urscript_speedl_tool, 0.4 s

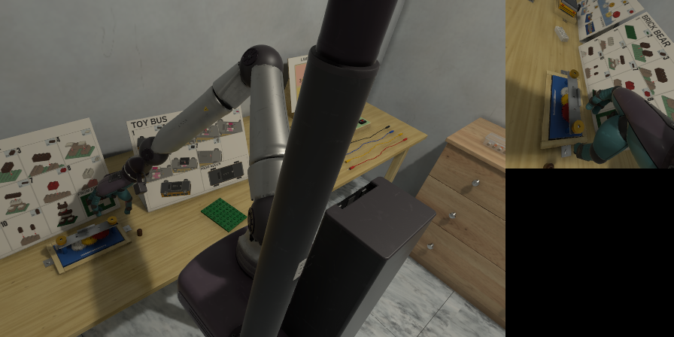R -293 754 702, -3 100 2, -99 -2 -17, 60, tips 15 10 124, 23 84 125, 6 85 125, -10 40 66, -22 39 59. Base. Camera 1621, 9 61 79, 99 -14 0

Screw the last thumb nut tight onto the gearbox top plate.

speedl(in_tool([0.070, -0.144, -0.128, -0.61, -0.75, -0.54]), a=5)
rq_move(95)
set_thumb([0.000, 0.000, 0.000])
set_index([0.000, 0.000, 0.000])
set_middle([0.000, 0.000, 0.000])
set_ring([0.000, 0.000, 0.000])
set_little([0.000, 0.000, 0.000])
set_base([0.000, 0.000, 0.000])
